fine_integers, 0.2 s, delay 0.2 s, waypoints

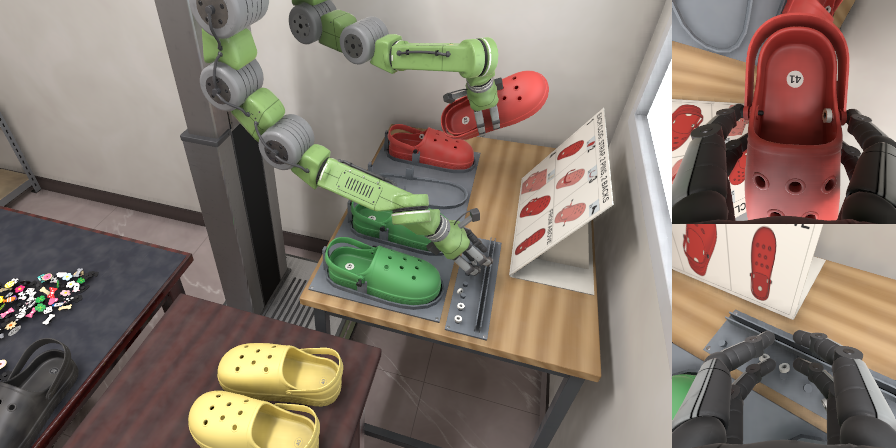R 625 -153 55, 63 34 -70, 47 -88 0, 20, tips 18 -17 146, 18 18 147, -18 18 146, -18 -18 146. L 561 181 258, 13 59 -80, -39 77 50, 111, tips 18 74 144, 18 -52 152, -18 -43 148, -18 64 144. Base. Camera 615 -1040 898, -28 70 -66, 94 35 -3
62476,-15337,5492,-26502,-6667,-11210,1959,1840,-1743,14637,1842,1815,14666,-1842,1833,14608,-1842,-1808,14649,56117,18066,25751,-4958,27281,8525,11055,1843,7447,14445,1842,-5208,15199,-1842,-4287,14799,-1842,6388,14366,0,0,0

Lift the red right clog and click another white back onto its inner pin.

62390,-15315,5562,-26486,-6609,-11276,2070,1840,-1833,14644,1842,1877,14661,-1842,1899,14616,-1842,-1858,14650,55998,18063,25402,-4636,26438,14666,9534,1827,1247,14599,1842,1979,13000,-1842,1902,11926,-1842,-1765,12039,-30,-69,-2
